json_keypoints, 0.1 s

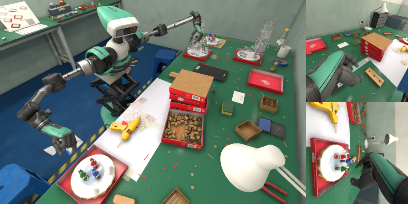R 416 -746 187, 39 -45 -80, 76 65 0, 20, tips 15 23 124, 15 72 126, 6 43 74, -10 40 66, -22 39 60. L 539 400 261, -24 -62 -74, -93 37 -1, 16, tips 15 -25 124, 15 -68 126, 7 -43 74, -10 -40 66, -21 -39 60. Base. Camera 921 -846 809, -38 61 -70, 86 51 -2
{"right": {"points": [369.7, -692.2, 283.5, 401.3, -759.3, 187.1, 431.6, -733.5, 187.3], "thumb": [15.2, 22.7, 124.2], "index": [15.3, 71.6, 125.5], "middle": [6.1, 43.4, 74.1], "ring": [-9.9, 40.2, 66.0], "little": [-21.5, 39.1, 59.7]}, "left": {"points": [567.9, 474.7, 350.0, 522.2, 406.6, 260.6, 555.4, 393.4, 260.8], "thumb": [15.2, -25.2, 124.4], "index": [15.1, -68.4, 125.5], "middle": [6.5, -43.3, 73.9], "ring": [-10.0, -40.0, 66.1], "little": [-21.2, -38.8, 59.8]}, "base": [0.0, 0.0, 0.000]}

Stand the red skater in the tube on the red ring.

{"right": {"points": [352.9, -702.3, 292.3, 384.1, -769.4, 195.7, 414.5, -743.7, 195.8], "thumb": [14.4, 22.8, 124.2], "index": [15.4, 71.4, 125.5], "middle": [5.8, 43.9, 73.8], "ring": [-10.0, 39.8, 65.5], "little": [-20.8, 39.5, 59.2]}, "left": {"points": [568.3, 475.1, 349.6, 522.4, 407.0, 260.2, 555.9, 393.7, 260.5], "thumb": [15.4, -25.1, 124.4], "index": [14.5, -67.6, 125.5], "middle": [6.4, -43.4, 73.8], "ring": [-10.1, -40.0, 65.8], "little": [-21.3, -39.3, 59.5]}, "base": [0.0, 0.1, 0.000]}
